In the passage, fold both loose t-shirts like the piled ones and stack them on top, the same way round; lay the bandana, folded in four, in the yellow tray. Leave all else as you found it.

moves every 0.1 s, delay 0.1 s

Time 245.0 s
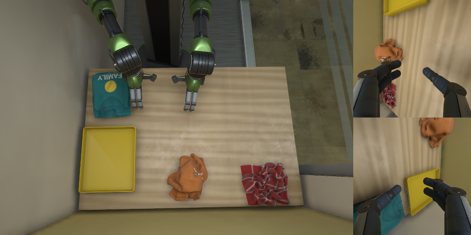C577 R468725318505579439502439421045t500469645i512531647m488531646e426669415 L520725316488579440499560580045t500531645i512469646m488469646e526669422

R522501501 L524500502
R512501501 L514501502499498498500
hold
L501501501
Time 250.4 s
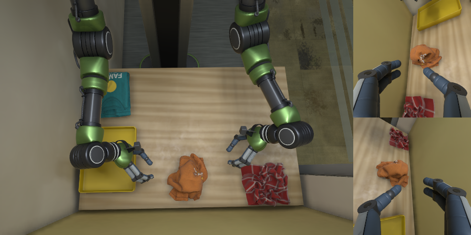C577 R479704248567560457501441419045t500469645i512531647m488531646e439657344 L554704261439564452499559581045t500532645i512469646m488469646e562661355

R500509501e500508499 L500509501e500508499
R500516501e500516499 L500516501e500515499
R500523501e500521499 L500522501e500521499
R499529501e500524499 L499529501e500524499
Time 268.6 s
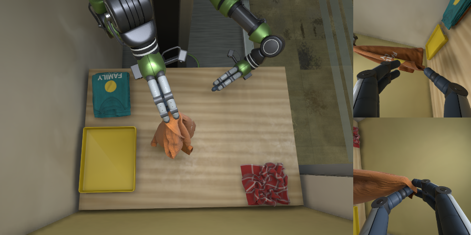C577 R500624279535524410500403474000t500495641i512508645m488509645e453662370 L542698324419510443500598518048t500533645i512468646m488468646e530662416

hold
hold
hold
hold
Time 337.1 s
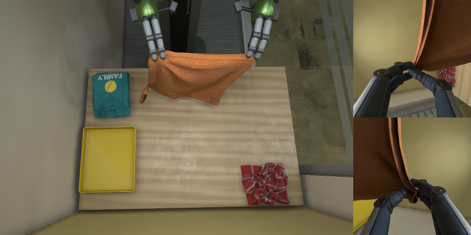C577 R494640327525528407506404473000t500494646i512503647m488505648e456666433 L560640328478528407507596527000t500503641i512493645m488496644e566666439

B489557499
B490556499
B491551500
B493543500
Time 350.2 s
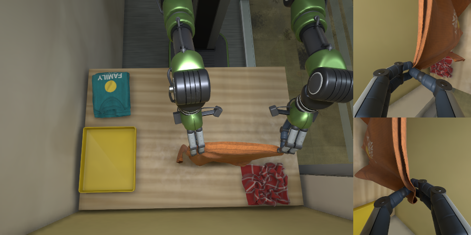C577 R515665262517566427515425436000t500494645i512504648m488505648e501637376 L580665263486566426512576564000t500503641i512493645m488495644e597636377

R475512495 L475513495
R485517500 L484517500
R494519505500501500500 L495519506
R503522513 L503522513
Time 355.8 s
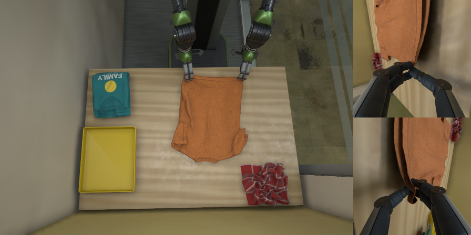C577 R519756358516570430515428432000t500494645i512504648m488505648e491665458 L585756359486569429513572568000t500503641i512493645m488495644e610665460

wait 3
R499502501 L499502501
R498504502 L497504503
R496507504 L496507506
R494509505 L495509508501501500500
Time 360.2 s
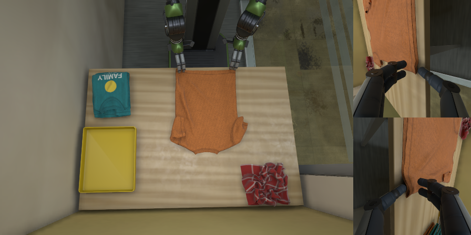C577 R510764375516571431515430431024t500479645i512520646m488520646e491663469 L578765380487571431514571569023t500521646i512480647m488480647e618663466

R499492512 L499492509
R499488510 L499489508
R500486509 L498486506
R500486507 L498486505
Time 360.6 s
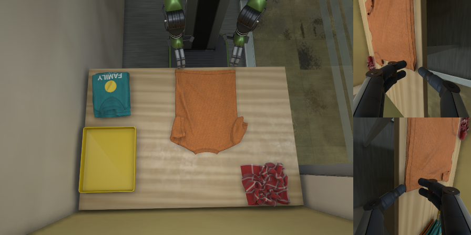C577 R509761379516571431515430431025t500478645i512521646m488521646e490661475 L577761383487571431514571569023t500521646i512480647m488480647e621662469

R500489505 L498488503
R500491503 L498491501
hold
L500499500
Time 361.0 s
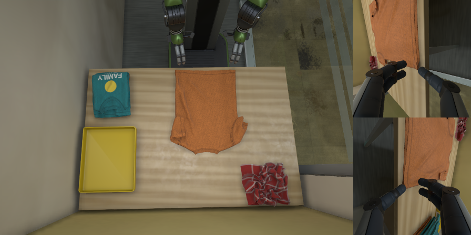C577 R509757381516571432515430431025t500478645i512521646m488521646e489659478 L576757384487571431514571569023t500521646i512480647m488480647e624661471

hold
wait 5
R500498500501502499500 L500498497501501499500
R500496500502504497500 L500495495501502499500
R500492500504507494500 L500489491501504498500
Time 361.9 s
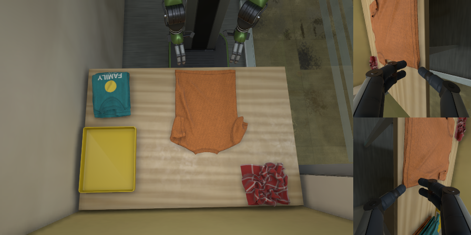C577 R509756381516571432514430430025t500478645i512521646m488521646e489659479 L577756383486571431515570569023t500521646i512480647m488480647e623661471

R500490500505510491500 L500486489501505496500i500499500m500499500
R500486499507513489500 L500481485501506495500
R500485499508514488500 L499479483502507494500
R500484498508515488500 L499478481502508494500
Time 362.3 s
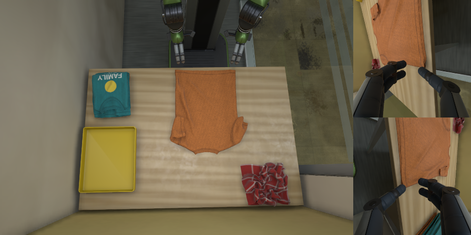C577 R509752381515574434500433425025t500478645i512521646m488521646e491659480 L577751380485572433521569569024t500521646i512480647m488480647e622661471

R500484498508515489500 L499478480502509494500
R500484498508516489500 L499478481502509494500
R500484498508515489500 L498478482502509494500t500501500
R500484498507515490500 L498478481501509493500
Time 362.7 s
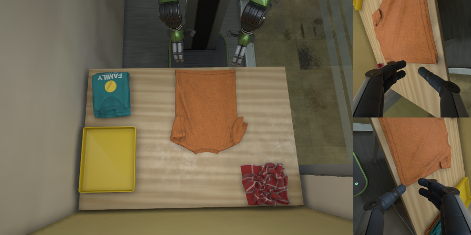C577 R509746381514578439476443421025t500478645i512521646m488521646e494659480 L576743373484575436534565568024t500521646i512479647m488479647e619662468

R500484498507515490500 L498479482501510493500
R500484498507515491500 L498479481501510493500
R500484498507514491500 L498480482502510493500
R500485499507514492500 L498481481502510493500
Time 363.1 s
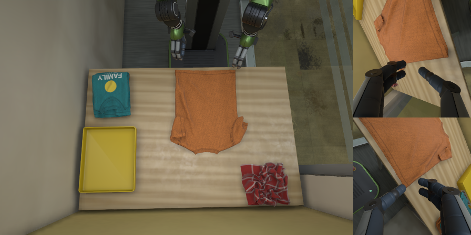C577 R509740380513582444455455423025t500478645i512521646m488521646e497659479 L576735367482578440547560564025t500522646i512479647m488479647e616664464

R500485498507513493500 L497482482502511493500
R500485499507513494500t500504499i500498500m500497500 L497482481501511493500
R500485498506512494500t500500501i500501500m500501500 L497482482501511493500
R500486499506512494500t500500501i500499500m500499500 L497482481501511492500
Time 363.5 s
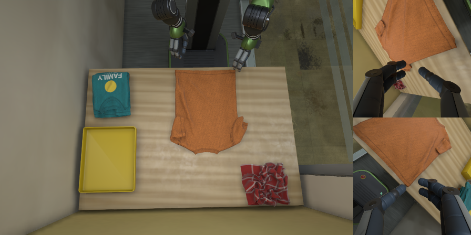C577 R509734380511586450437467430023t500480645i512520646m488520646e498660478 L574727359481581445562554557025t500522646i512479647m488479647e611665456

R500486498505511495500t500499500m500501500 L497483482501512492500
R501486498505511495500 L495484482501513492500
R500485498505510496500 L494484482501513492500
R500485498505510496500 L493484482502513492500
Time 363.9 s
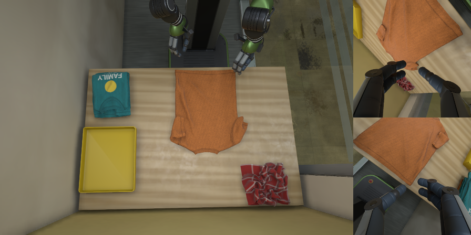C577 R509729379510588454427475437023t500479645i512520646m488520646e499660478 L574721353481583448573547549025t500522646i512479647m488479647e609666451

R500486498505510497500 L492484482502513492500
R501486498505510497500 L490483481501514492500
R501486498505510497500 L488483481501515492500
R500485498505509497500 L487483482501515492500
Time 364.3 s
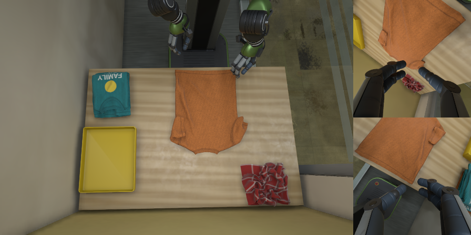C577 R509723379508591459418482445023t500479645i512520646m488520646e499660477 L571715347481586453585538537025t500522646i512479647m488479647e605666443

R500485498505509498500 L486484482502515492500
R500485497504509498500 L485484482501516491500
R501486497504509498500 L484484482501517491500
R500486497504509498500 L483484482501517492500
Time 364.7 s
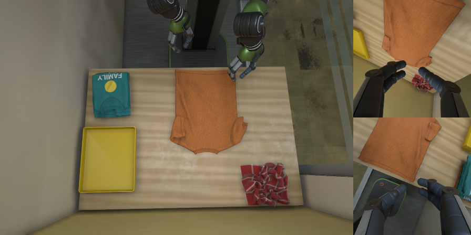C577 R509718378506593464412488454023t500479645i512520646m488520646e499661476 L566709340482589459594528520025t500522646i512479647m488479647e600665435

R500486498504509498500 L482484482502517493500
R500486498504508499500 L481485482502517493500
R501486498504508499500 L480485482501517492500
R501486497504508499500 L480486482501518492500
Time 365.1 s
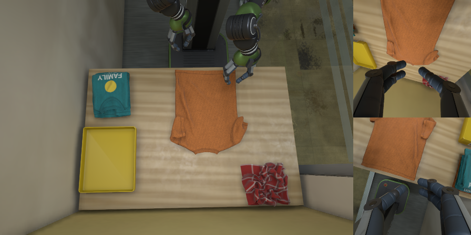C577 R509712377504595468407492465023t500479645i512520646m488520646e498661474 L558702332482592465598518497025t500522646i512479647m488479647e593663424

R501487497504508499500 L480486482501518493500
R500487498504508499500 L479487482502518493500
R500487498503508499500 L479487482502518494500
R500488498503507499500 L479488482502519494500
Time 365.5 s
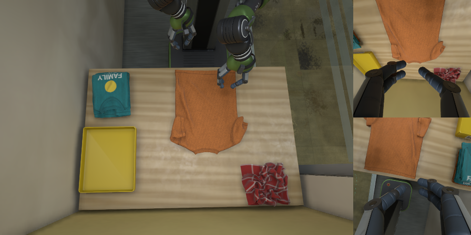C577 R509707376503596472404495473023t500479645i512520646m488520646e498662472 L552698327484594470597510478025t500522646i512479647m488479647e589661419

R501488498504507499500 L479489482501519494500
R501488497504507499500 L479489482501519494500
R500489497504507499500 L479490482501519495500
R500490498504507500500 L479490482502518495500
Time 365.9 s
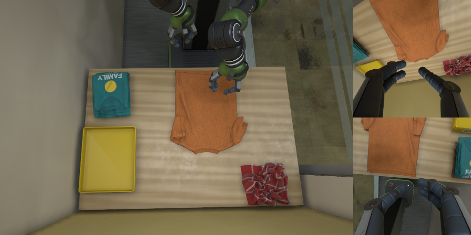C577 R509702375501597477402497483023t500479645i512520646m488520646e497663468 L543693319485596477588502453025t500522646i512479647m488479647e582656410

R500490498504507500500 L479491483502518496500
R501490498504506499500 L480492483501518496500
R501491498504506499500 L481494483501519496500
R501491498504506499500 L481495482501519496500
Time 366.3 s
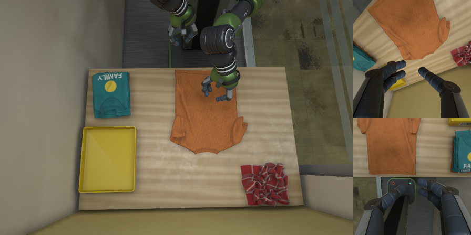C577 R509699374500598482401498490023t500479645i512520646m488520646e497664466 L537690313486597482577500436025t500522646i512479647m488479647e578652405

R501492498504506499500 L481495482501518497500
R500492498504506499500 L481495483501518497500
R500493498504505499500 L482496483501518497500
R500493498504505500500 L482496483502518498500
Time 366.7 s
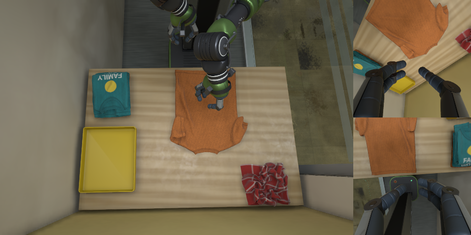C577 R509695373500599487400500497023t500479645i512520646m488520646e497664462 L530688307487598487560498420025t500522646i512479647m488479647e574647398

R500494498504505500500 L481496483502518498500
R501494499504505500500 L481496483501518498500
R501494499504505500500 L481496483501518498500
R501494499504505500500 L481497483501518499500
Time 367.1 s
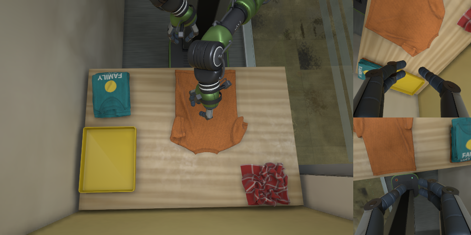C577 R509693372500600492400500504023t500479645i512520646m488520646e496665459 L523687300488599493541498409025t500522646i512479647m488479647e570641392

R500495498504505500500 L481497483501518499500
R500496498504504500500 L482498484501517499500
R500496499504503500500 L484499486501515499500
R501497500503503500500 L487500490501512500500
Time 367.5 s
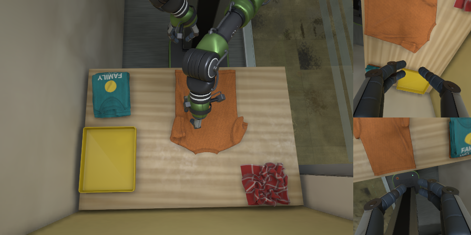C577 R509691371499600497400500510023t500479645i512520646m488520646e496666455 L516686294489599497519499402025t500522646i512479647m488479647e566632385

R501498500502502500500 L491500494500508500500
L495499497500505500500
hold
hold
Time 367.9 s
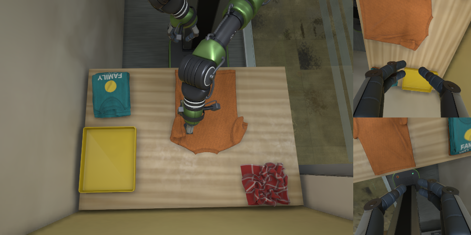C577 R509690371499600500401499512023t500479645i512520646m488520646e496666453 L512686290490599499507500400025t500522646i512479647m488479647e564626381

hold
hold
L501501501
hold
R501501502
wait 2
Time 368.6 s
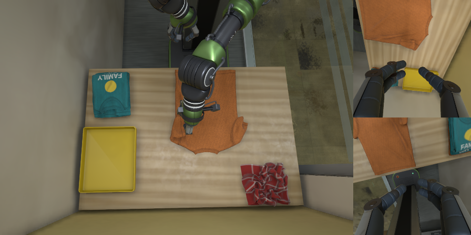C577 R509690371500600500401499512023t500479645i512520646m488520646e496666453 L512686290490599500507500400025t500522646i512479647m488479647e564626380

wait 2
R501503501 L501502501
R501506501e500506499 L501506501e500506500
R501512501e500512499 L501511501e500512500
R501517501e500518498 L500517501e500518500
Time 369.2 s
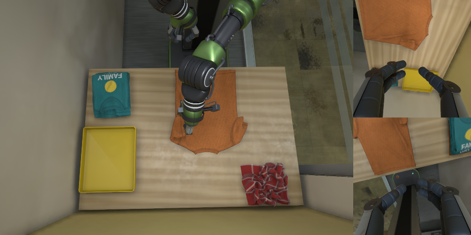C577 R509691371499600500401499512023t500479645i512520646m488520646e496666453 L512687290490599500507500400025t500522646i512479647m488479647e564626380

R500521501e500522498 L500521501e500522500
R500525501e500525499 L500525501e500524500
R500530501e500526501 L501530501e500525500
R501531501e500525501 L501531501e500525500
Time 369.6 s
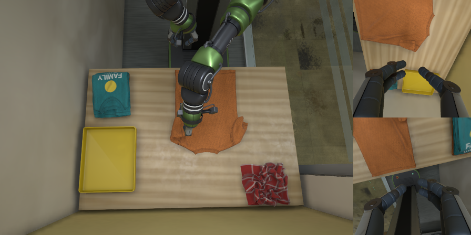C577 R509700371500600500401499512023t500479645i512520646m488520646e496676453 L512697290490599500507500400025t500522646i512479647m488479647e564636380

R501530501e500525501 L501530501e500525500
R501527501e500525500 L501527501e500525500
R501526501e500525500 L500526501e500525500
R501526501e500525500 L500525501e500525500
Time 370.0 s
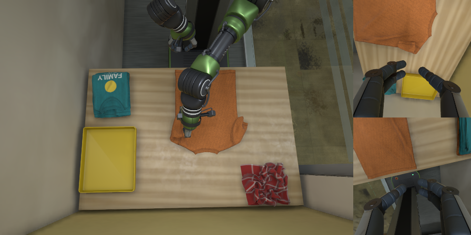C577 R509710371499600500401499512023t500479645i512520646m488520646e496683454 L512706290490599500507500400025t500522646i512479647m488479647e564643380

R501525502e500525499 L500524501e500525500
R500525502e500525499 L501525501e500525500
R500525501e500525499 L501524501e500525500
R500526501e500525499 L501526501e500525500
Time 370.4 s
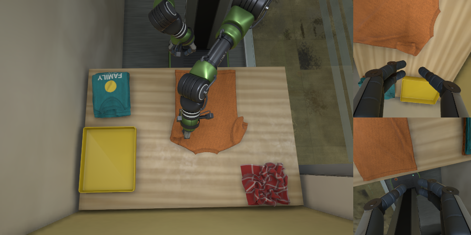C577 R509719371499600500401499512023t500479645i512520646m488520646e496692454 L512715290490599500507500400025t500522646i512479647m488479647e564652380

R501525501e500525499 L500525501e500525500
R501526501e500525499 L500526501e500525500
R501525501e500525499 L500525501e500525500
R500526501e500525499 L501526501e500525500
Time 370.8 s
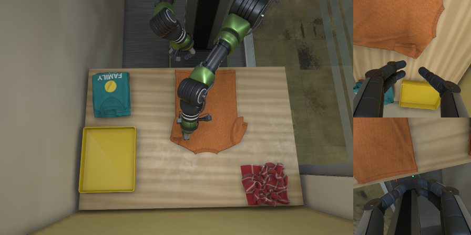C577 R509728371499600500401499512023t500479645i512520646m488520646e496701454 L512724290490599500507500400025t500522646i512479647m488479647e564661380

R500525501e500525499 L501524501e500525500
R501526501e500525499 L501525501e500525500
R501526501e500525499 L501525501e500525500
R501526501e500525499 L501526501e500525500
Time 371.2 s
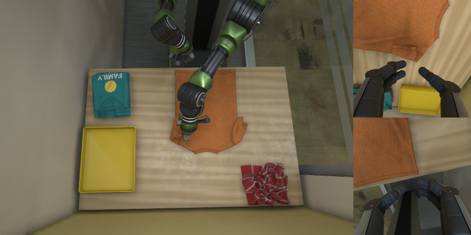C577 R509737371500600500401499512023t500479645i512520646m488520646e496710454 L512733290490599500507500400025t500522646i512479647m488479647e564670380

R500525501e500525499 L500525501e500525500
R500524501e500525498 L500524501e500525500
R501525501e500525499 L500524501e500525500
R501526501e500525499 L501525501e500525500
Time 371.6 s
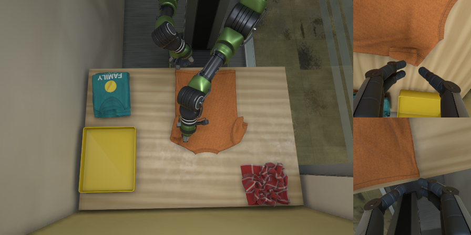C577 R509746371499600500401499512023t500479645i512520646m488520646e496719454 L512742290490599500507500400025t500522646i512479647m488479647e564679380

R501526501e500525499 L501526501e500525500
R500525501e500525499 L501526501e500525500
R500524501e500525498 L500524501e500524500
R500522500e500525497 L500521501e500525500
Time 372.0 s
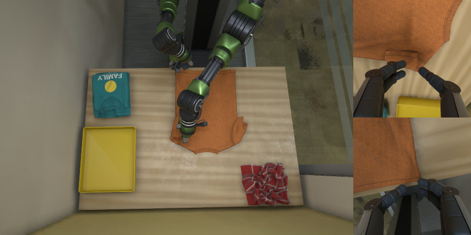C577 R509755371499600500401499512023t500479645i512520646m488520646e496728454 L512751290490599500507500400025t500522646i512479647m488479647e564688380

R501518500e500524496 L500517500e500523500
R501512501e500517497 L501512500e500517500
R501507501 L501507501
hold
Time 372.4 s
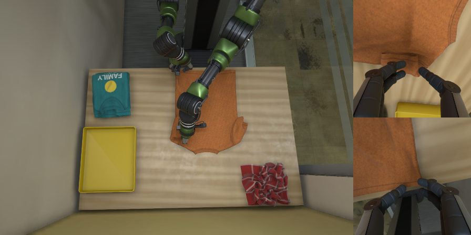C577 R510760371500600500401499512023t500479645i512520646m488520646e496736453 L512757290490599500507500400025t500522646i512479647m488479647e564696380

hold
hold
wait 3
R500502501 L500502500
R500503501 L500503500
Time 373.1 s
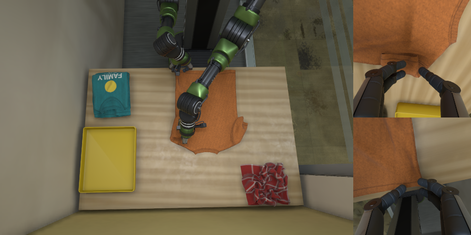C577 R510761371499600500401499512023t500479645i512520646m488520646e496737453 L512757290490599500507500400025t500522646i512479647m488479647e564697380

R500504501 L500505500500499500500
R501505501 L501506501
R501505501500499500500 L501507501t500501500i500499500m500499500
R501505501 L501507501
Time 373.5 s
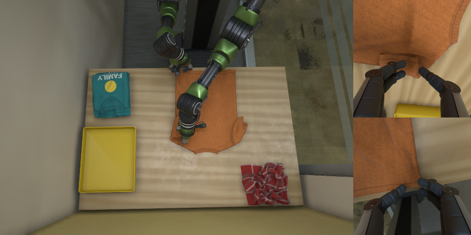C577 R509762371499600500401499512023t500479645i512520646m488520646e496737454 L512758290490599500507500400025t500522646i512479647m488479647e563696380

R500505501 L500507500
R500505501 L500507500500499500500
R500505501 L500508500
R501505501500499499500 L500508501
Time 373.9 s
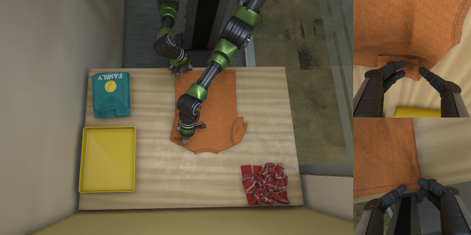C577 R509763371500600500401500511023t500479645i512520646m488520646e496737454 L512761290490599500508500400027t500523646i512479647m488479647e563696380

R501505501 L501508501
R500506501 L501507501500499501500
R500506501 L501507500
R500505501 L500507500500499500500
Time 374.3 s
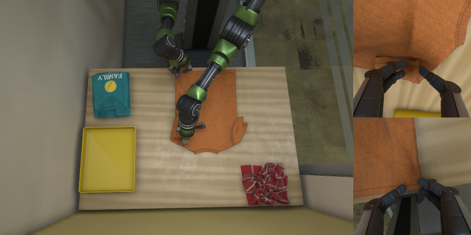C577 R509765371501600501401500511023t500479645i512520646m488520646e496737454 L512763290490599500509501400027t500523646i512479647m488479647e563695379

R501505500499499500500 L500507500
R501505500 L500507500500499500500
R501505501 L500507500
R500504501 L501506500
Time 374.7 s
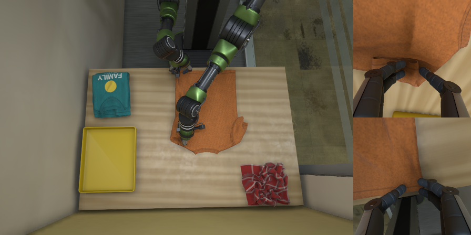C577 R509767371501600500400501510023t500479645i512520646m488520646e496737455 L512766290490599500510501400027t500523646i512479647m488479647e562693378

R500503501 L501504501
hold
hold
hold
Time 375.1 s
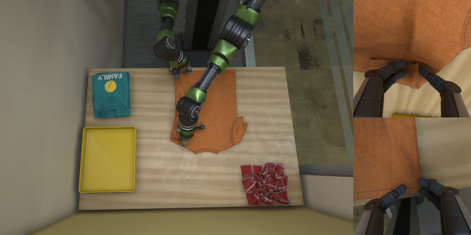C577 R509768371501600500400501510023t500479645i512520646m488520646e496737455 L512767290489599500510501401027t500523646i512479647m488479647e562692378

hold
hold
L501500501
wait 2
Lt500498500i500502500m500502500
Lt500496499i500503499m500503499
Lt500493498i500505499m500505499
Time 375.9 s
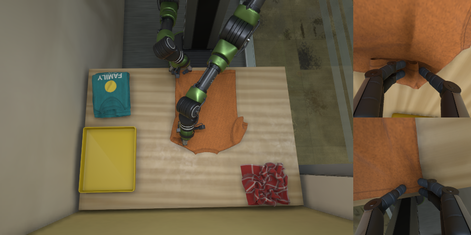C577 R509768371501600500400501510023t500479645i512520646m488520646e496737455 L512767290489599500510501401025t500522646i512479647m488479647e562692378

Lt500492497i500506498m500506498
Lt500495499
Lt500493498i500507498m500507498
Lt500493498i500507499m500506499
